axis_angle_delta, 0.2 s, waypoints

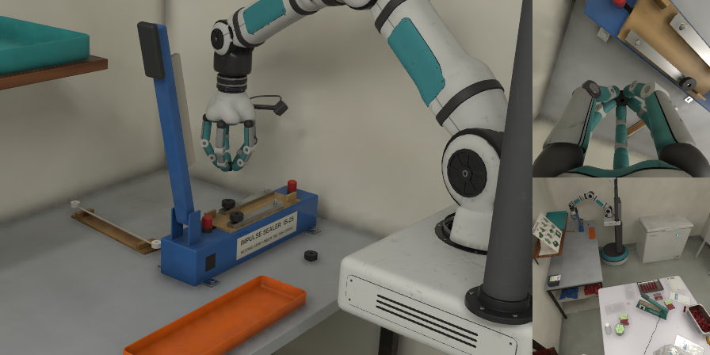R 692 -135 932, 0 0 -100, 26 97 0, 19, tips 0 -17 146, 17 -5 146, 11 15 146, -10 14 146, -15 -5 145. Base. Camera -454 1107 1498, 61 -72 -33, -75 -66 5

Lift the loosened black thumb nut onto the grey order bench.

position: 1.7 0.6 -1.9; rotation: 0.01 0.00 -1.00 25.6; gripper: 0.5; thumb: 0.0 1.4 -0.8; index: -2.0 0.6 -1.2; middle: -0.8 -1.8 -1.2; ring: 0.9 -1.6 -1.0; little: 1.5 0.8 -1.0
base: 0.0 0.0 0.0
